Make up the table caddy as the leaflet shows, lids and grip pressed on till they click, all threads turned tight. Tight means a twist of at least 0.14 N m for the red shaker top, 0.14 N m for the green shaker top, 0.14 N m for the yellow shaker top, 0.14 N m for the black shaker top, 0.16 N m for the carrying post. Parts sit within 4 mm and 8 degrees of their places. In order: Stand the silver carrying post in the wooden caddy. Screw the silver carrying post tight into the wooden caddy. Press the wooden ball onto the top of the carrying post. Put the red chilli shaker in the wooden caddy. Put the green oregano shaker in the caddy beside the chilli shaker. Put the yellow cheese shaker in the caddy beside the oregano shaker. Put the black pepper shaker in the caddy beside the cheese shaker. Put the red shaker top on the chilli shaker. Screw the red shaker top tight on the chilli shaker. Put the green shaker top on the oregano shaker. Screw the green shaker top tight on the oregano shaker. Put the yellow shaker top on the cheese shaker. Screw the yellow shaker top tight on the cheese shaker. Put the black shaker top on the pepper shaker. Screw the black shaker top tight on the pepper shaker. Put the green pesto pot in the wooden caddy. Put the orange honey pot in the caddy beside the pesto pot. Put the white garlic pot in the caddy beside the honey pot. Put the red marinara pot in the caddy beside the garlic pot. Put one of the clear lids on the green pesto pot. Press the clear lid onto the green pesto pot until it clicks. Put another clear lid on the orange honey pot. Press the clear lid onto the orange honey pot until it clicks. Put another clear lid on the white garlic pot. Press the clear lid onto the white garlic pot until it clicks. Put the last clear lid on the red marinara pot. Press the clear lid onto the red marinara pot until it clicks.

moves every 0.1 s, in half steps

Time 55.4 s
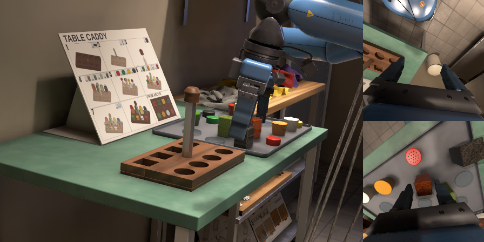C513 R560588659500600500427500432057e618517605 L534559514483598503480500402094e622507496

hold
hold
R500498500500500500482
hold
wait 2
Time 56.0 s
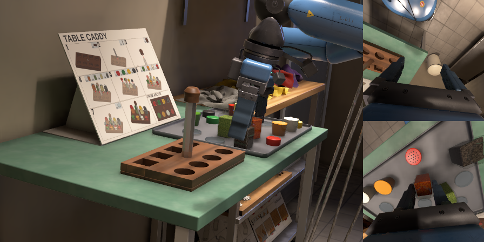C513 R560588659500600501427500432042e618517605 L534559514483598503480500402094e622507496

hold
R500500500500500500495
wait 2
R500486500
R500466500
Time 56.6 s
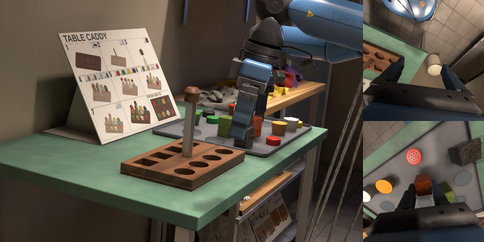C513 R560586659500600501427500432042e618517604 L534559514483598503480500402094e622507496

R498436501
R494412495
R477402480498498499500
R455408461
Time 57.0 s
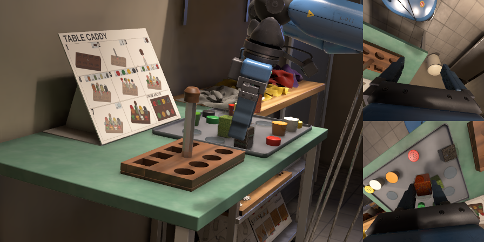C513 R558569657500600500427500432042e618517605 L534559514483598503480500402094e622507496

R428432440497498497500
R408462425497498497500
R400484418495498497500
R400498413495496497500
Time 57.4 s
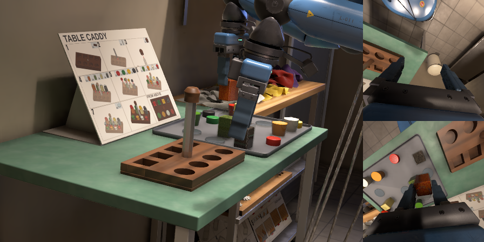C513 R537559640503600498428501430042e609517610 L534559514483598503480499402094e622507496

R404504410496494499500
R407506407498494501500
R410510402498494501500
R413514399498492501500
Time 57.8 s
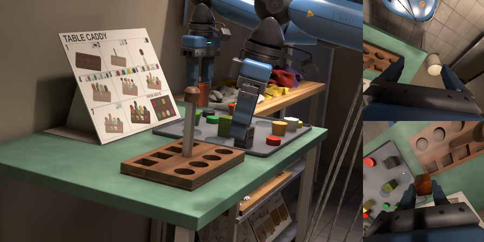C513 R517561619504600497432500427042e595515610 L534559514483598503480499402094e622507496

R419516397498490501500
R426520393498488501500
R433524389501486502500
R440528384501484504500
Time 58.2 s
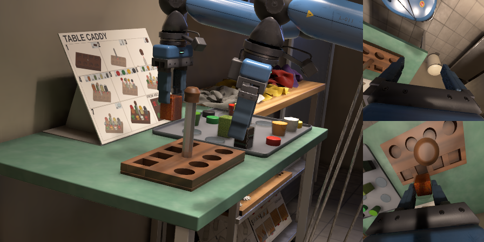C513 R501566596504600498439501421042e580510605 L534559514483598503480499402094e622507496

R449532382501482504500
R458536383501482504500
R467542393502482506500
R478544413502484506500
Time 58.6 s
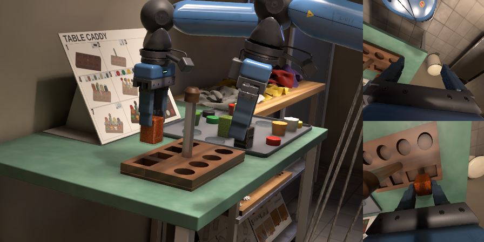C513 R492574572501600500450501413042e569504594 L534559514483598503480500402094e622507496

R488540447
R496534478499496502500
R498520494
hold
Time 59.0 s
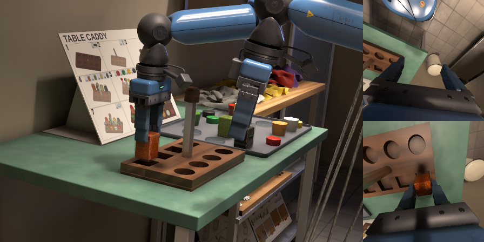C513 R491580567499600500453500412042e565501591 L534559514483598503480500402094e622507496

hold
hold
hold
hold
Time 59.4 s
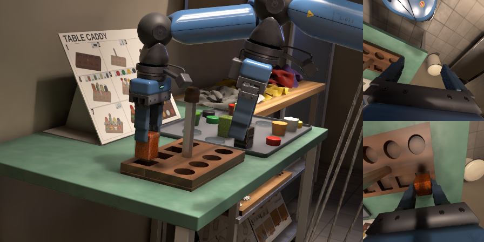C513 R491580567499600500453500412042e565501591 L534559514483598503480500402094e622507496

hold
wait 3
R502500499
R502504501
R501508502
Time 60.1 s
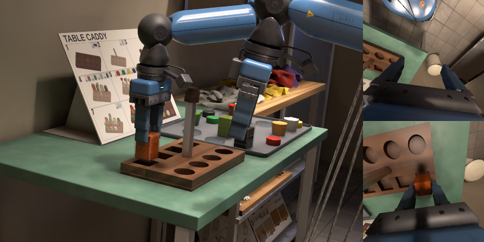C513 R491581567499600500453500412042e565501591 L534559514483598503480500402094e622507496

R500510500
R500508500
R500510500
R500510500
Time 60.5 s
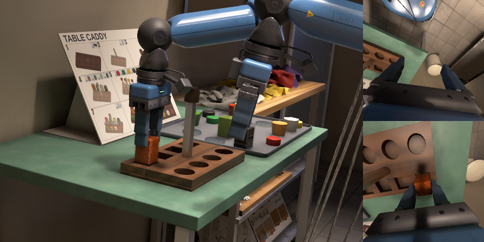C513 R491583567499600500453500412042e564500590 L534559514483598503480500402094e622507496

R502510499
R502510499
R500510500
R500510500
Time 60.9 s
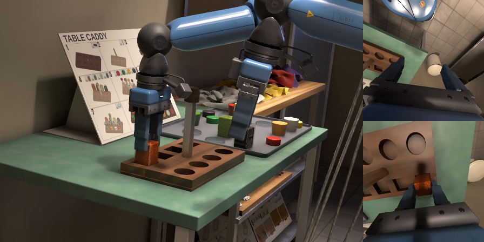C513 R491586567500600500453500412042e563499590 L534559514483598503480500402094e622507496

R500508500500500500510
R500504500500500500508
hold
hold
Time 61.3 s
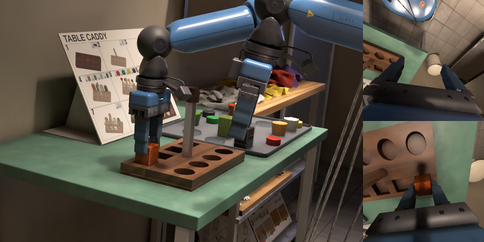C513 R491587567500600500453500412042e562499590 L534559514483598503480500402094e622507496

hold
hold
hold
hold
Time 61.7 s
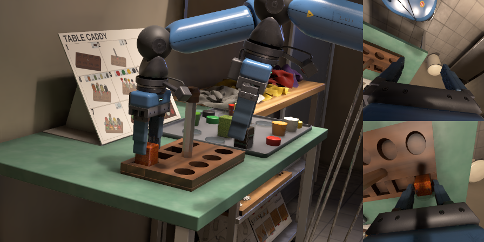C513 R491587567500600500453500412050e562499590 L534559514483598503480500402094e622507496

R500486500
R500468500
R501444504499498498500
R504428513499494498507
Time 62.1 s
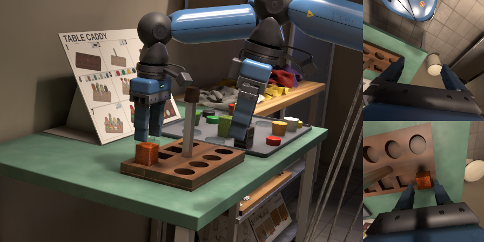C513 R491578568500600500454500411050e565501591 L534559514483598503480500402094e622507496

R510430541498482494500
R519444569497470489500
R527470596495460485500
R534494613497450482500
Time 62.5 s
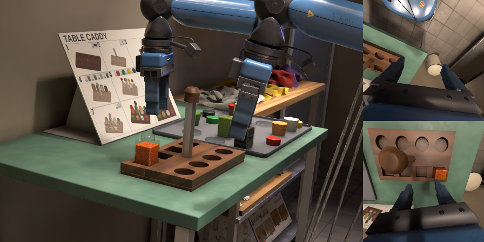C513 R496568585509600498478500402057e569505598 L534559514483598503480500402094e622507496

R544506616499446482500
R549506615499448484500
R555506613502448485500
R560506609502446487500
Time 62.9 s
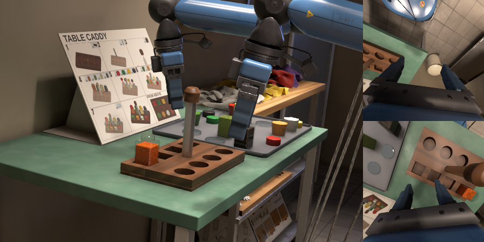C513 R507569610520598503518500402057e574508606 L534559514483598503480500402094e622507496

R565508606505446488500
R567508605505448490500
R571506604506448492500
R573506603506448492500
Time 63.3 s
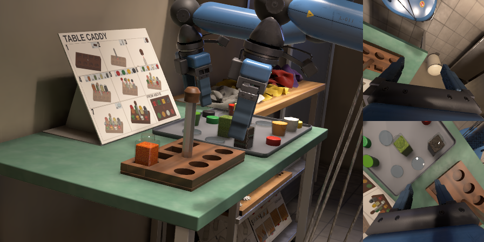C513 R520570630523596513551500414057e586513611 L534559514483598503480500402094e622507496

R574508601506448492500
R575508596506448494500
R570506585507454496500
R559506572507462496500
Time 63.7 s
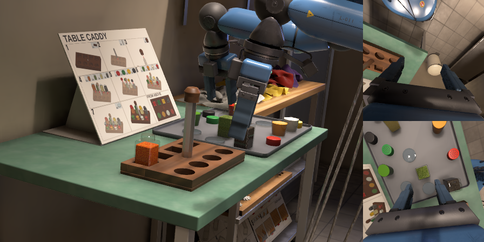C513 R536572650520595525579499439057e601516611 L534559514483598503480500402094e622507496

R540508550506472498500
R524510530504484499500
R510506514
hold
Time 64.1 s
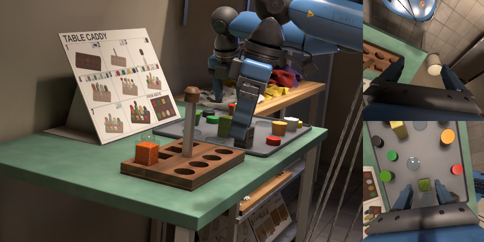C513 R543573658517594529587500450057e606517610 L534559514483598503480500402094e622507496

hold
hold
hold
R499510498
R499524498
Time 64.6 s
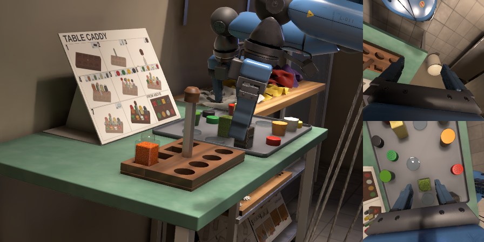C513 R543574658517594530587500450057e606517610 L534559514483598503480500402094e622507496

R500542500
R500552500
R500544500
R499530498
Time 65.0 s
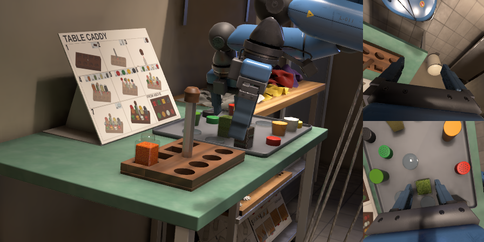C513 R542584658518594530587500450057e606517611 L534559514483598503480500402094e622507496

R499514498
hold
hold
R500500500500498500482
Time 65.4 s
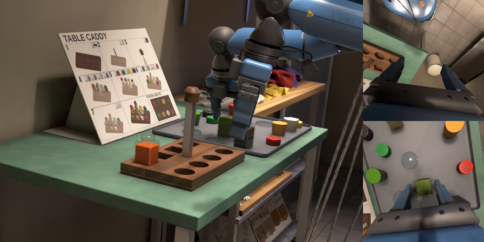C513 R542586658517594530587500450057e605517611 L534559514483598503480500402094e622507496

hold
hold
hold
hold
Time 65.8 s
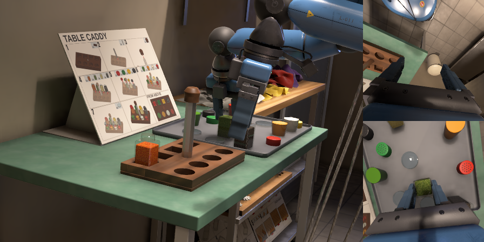C513 R542586658517594530587500451042e605517611 L534559514483598503480500402094e622507496

hold
R500498500500502500495
hold
hold
hold
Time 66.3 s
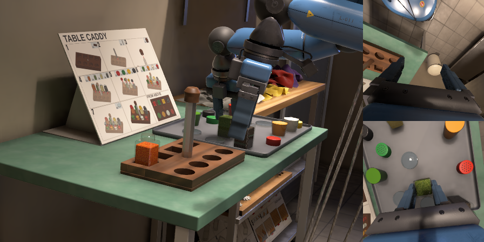C513 R542586658517594530587500450042e605517611 L534559514483598503480500402094e622507496

R500486500
R498472499
R485458484
R467452466498498501500
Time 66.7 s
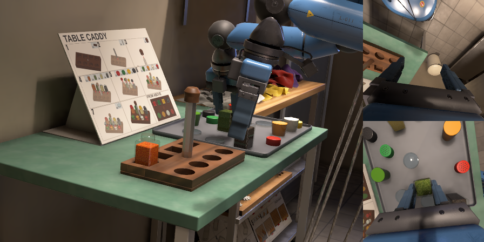C513 R541581656517594530587500450042e605517611 L534559514483598503480500402094e622507496

R441464445
R423480425
R413490414498498501500
R412492410
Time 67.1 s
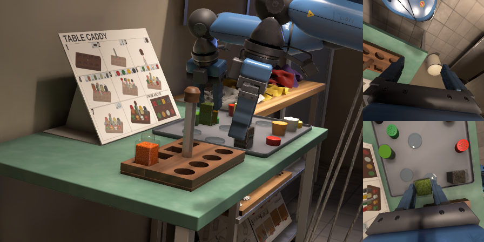C513 R525575641517594529587500451042e594515610 L534559514483598503480499402094e622507496

R414494409
R418494408499498502500
R421494405
R426494401498498501500
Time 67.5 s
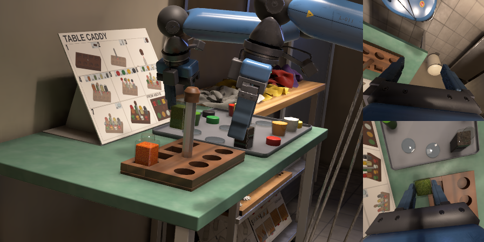C513 R507574620516594529588500452042e577509606 L534559514483598503480499402094e622507496

R435496396
R448498390500500500500
R468502388502500499500
R488504397
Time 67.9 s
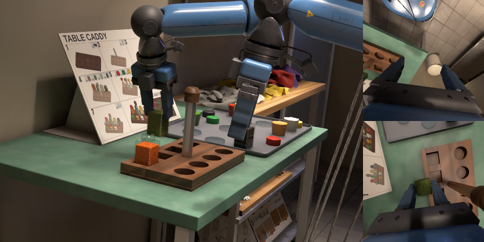C513 R495574596516594530588500453042e562499595 L534559514483598503480499402094e622507496

R511508419
R529512443
R527518471
R514520492
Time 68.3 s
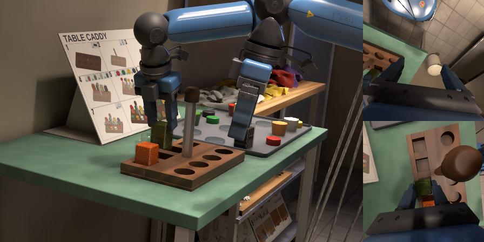C513 R499577583516594530588500453042e563499589 L534559514483598503480500402094e622507496

R504512499
hold
hold
hold
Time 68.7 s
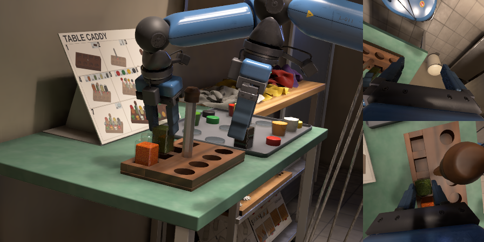C513 R500579583516594530588500453042e563499589 L534559514483598503480500402094e622507496

hold
hold
hold
hold
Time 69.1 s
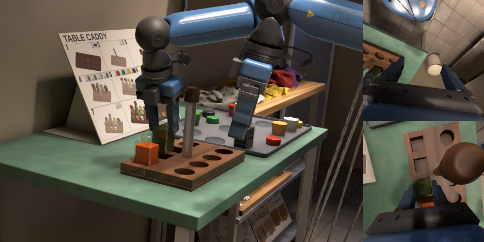C513 R500578583516594530588500453042e563499589 L534559514483598503480500402094e622507496

hold
hold
R500500500
R499500498502498499500
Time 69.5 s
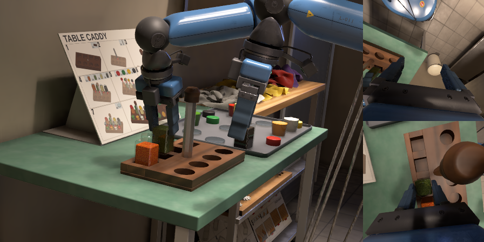C513 R500579583516594530588500453042e563499589 L534559514483598503480500402094e622507496

R498502499
R498506501
R500508500
R500510500
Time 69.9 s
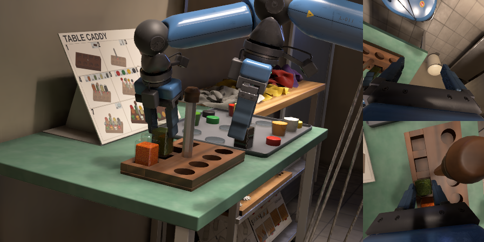C513 R499580583516594531589500454042e561497589 L534559514483598503480500402094e622507496

R500510500
R500510500
R500510500
R502510499
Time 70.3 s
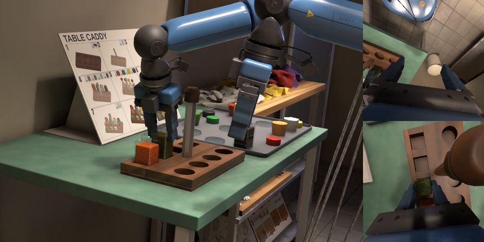C513 R499583583516594531589500454042e560496588 L534559514483598503480500402094e622507496

R500510500
R500510500
R500508500500500500510
R499506498500500500508
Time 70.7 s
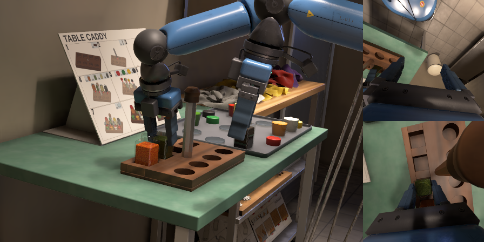C513 R499585583516594531589500454042e558495588 L534559514483598503480500402094e622507496

hold
hold
hold
hold
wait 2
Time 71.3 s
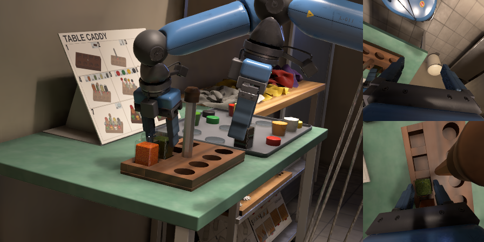C513 R499585582516594531589500454050e558494587 L534559514483598503480500402094e622507496

R501486502
R501470502
R498448507
R494432516500500500507
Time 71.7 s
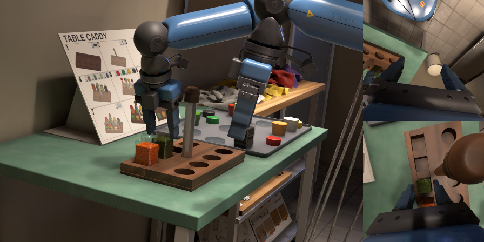C513 R499581583516594531589500454050e562498589 L534559514483598503480500402094e622507496

R487446540
R479472563500504500500
R479488582498522501500
R487492594495542504500
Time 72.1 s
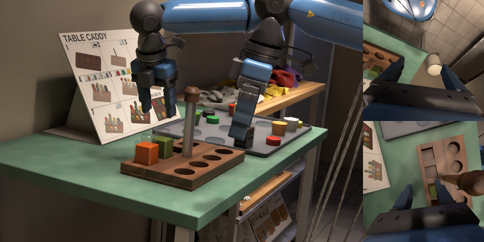C513 R495571596518594529585500447057e562499595 L534559514483598503480500402094e622507496

R507490592492550507500
R525490591490552509500
R544494597491550511500
R557498606490546516500
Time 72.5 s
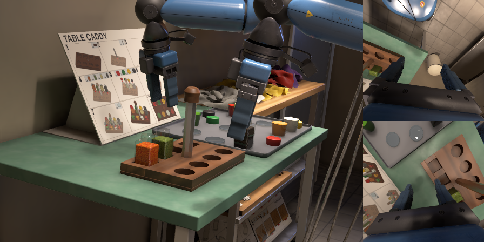C513 R500569617520597514558500419057e568504607 L534559514483598503480500402094e622507496

R562500609491540517500
R563502611491538517500
R562504609493536519500
R562504609495534518500
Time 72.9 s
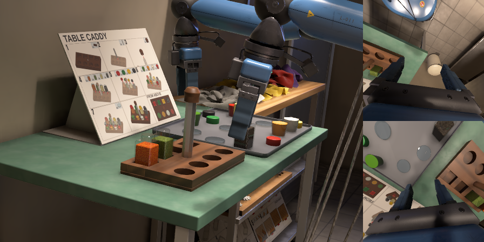C513 R512569638510599503535500406057e586512616 L534559514483598503480500402094e622507496

R564504608497532518500
R564504606498532520500
R564504606499530519500
R564504608499530519500
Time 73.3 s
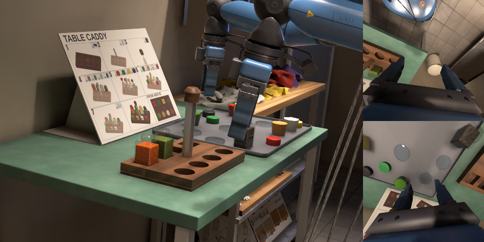C513 R528570665493600499507500400057e598515619 L534559514483598503480500402094e622507496

R564504608501530518500
R564506608503530518500
R564506608504530520500
R564506606504530520500
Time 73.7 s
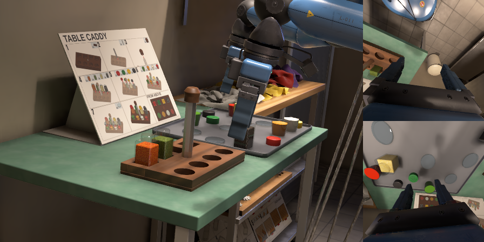C513 R543571690478597503484500401057e603515623 L534559514483598503480500402094e622507496

R558504595505528517500
R550504581506524513500
R532506557505516509500
R519510534504508505500
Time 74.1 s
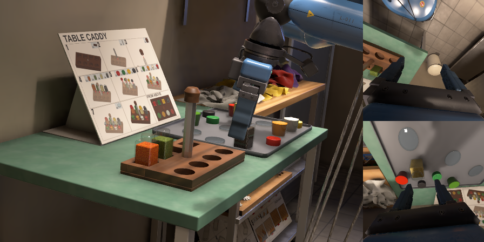C513 R553572706469595511467500405057e605514628 L534559514483598503480500402094e622507496

R508506514501504502500
R501500502500502500500
hold
hold
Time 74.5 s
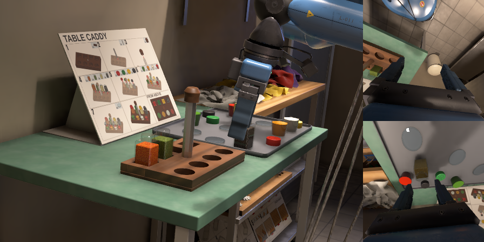C513 R555573709468594512465500406057e606514629 L534559514483598503480500402094e622507496

R500500500
hold
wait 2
R504508501500506500500
R508518500500512500500
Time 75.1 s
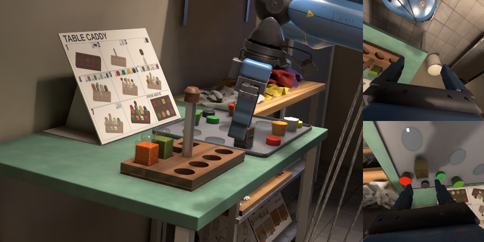C513 R555574709468594513463500407057e606514629 L534559514483598503480500402094e622507496

R508538498
R504554499500504500500
R502548501
R501532502
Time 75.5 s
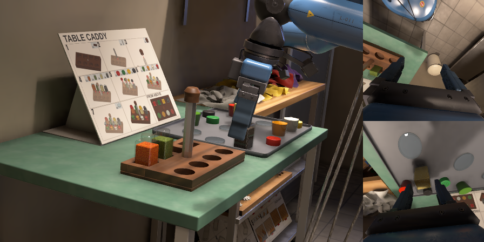C513 R556584709469594514459500409057e606514629 L534559514483598503480500402094e622507496

R500514500
hold
hold
hold
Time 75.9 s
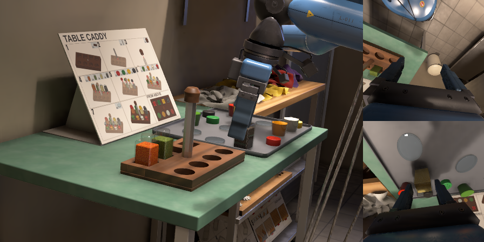C513 R556586709469594514459500409057e606514629 L534559514483598503480500402094e622507496

R500500500500500500482
hold
hold
hold
hold
